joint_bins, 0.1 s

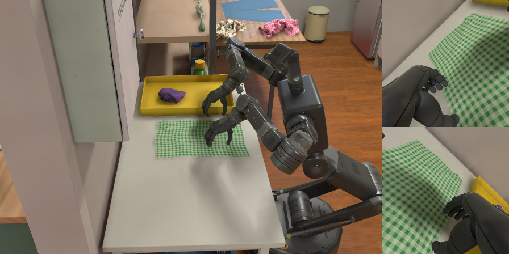R joints 131 23 -85 119 -100 90 -93, 446 6 939, 1 0 -100, 98 18 1, 59, tips 15 10 125, 21 84 125, 4 84 125, -13 84 121, -28 86 109. L joints -23 116 69 135 88 -80 70, 426 224 939, 1 0 -100, -100 0 -1, 59, tips 15 -10 124, 21 -84 125, 4 -84 125, -12 -85 122, -28 -87 110. Torso joints 122. Base. Camera 432 1618 1976, 7 -82 -57, -100 -7 -2

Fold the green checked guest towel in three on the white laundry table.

125 129 126 131 124 126 129 129 128 128 128 128 128 128 128 128 128 128 128 128 128 128 128 126 128 125 132 123 130 134 129 128 128 128 128 128 128 128 128 128 128 128 128 128 128 128 128 128 128 128
